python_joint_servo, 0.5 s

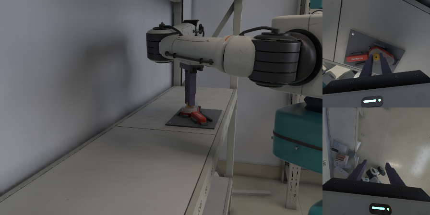R joints -1 108 9 117 -70 89 -103, 344 -409 97, 0 0 -100, -75 -66 0, 71. L joints 93 13 -83 70 -89 98 -54, 532 51 60, 0 0 -100, 93 -36 0, 25. Torso joints 216. Base. Camera -338 763 303, 81 -54 -23, -56 -83 0
right.servo_j([-0.015, 1.887, 0.165, 2.042, -1.225, 1.558, -1.791])
right.gripper.move(0.071)
left.servo_j([1.631, 0.228, -1.451, 1.228, -1.560, 1.714, -0.939])
left.gripper.move(0.025)
torso.move(0.216)
base.move(0.000, 0.000, 0.000)

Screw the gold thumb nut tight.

right.servo_j([-0.015, 1.888, 0.166, 2.042, -1.224, 1.558, -1.791])
left.servo_j([1.626, 0.227, -1.452, 1.232, -1.566, 1.711, -2.116])
left.gripper.move(0.019)
